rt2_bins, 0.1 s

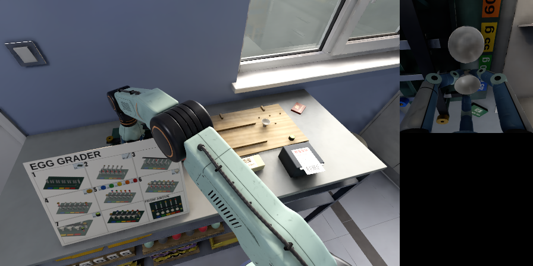R 591 319 56, -6 5 -100, -81 59 7, 13, tips 0 -14 146, 13 8 145, -12 7 145. Base. Head -15 48. Camera 45 190 704, 65 -17 -74, -26 -97 0

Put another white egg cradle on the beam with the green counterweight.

0 128 128 128 128 128 128 255 128 126 129 130 130 130 125 130 130 128 128 128 128 128
